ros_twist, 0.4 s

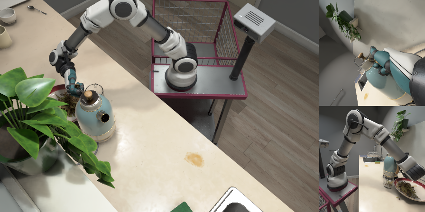R 545 -511 225, 34 94 0, 94 -34 5, 0, tips 54 100 78, 23 46 76, 6 35 57, -12 45 64. Camera 1175 -284 1099, -54 5 -84, 1 100 5

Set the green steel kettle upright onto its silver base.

twist: {linear: {x: -0.010, y: -0.021, z: -0.003}, angular: {x: 0.00, y: 0.00, z: -0.03}}
gripper: {position: 0.000}
thumb: {thumb_x: 0.000, thumb_y: 0.000, thumb_z: 0.000}
index: {index_x: 0.000, index_y: 0.000, index_z: 0.000}
middle: {middle_x: 0.000, middle_y: 0.000, middle_z: 0.000}
ring: {ring_x: 0.000, ring_y: 0.000, ring_z: 0.000}
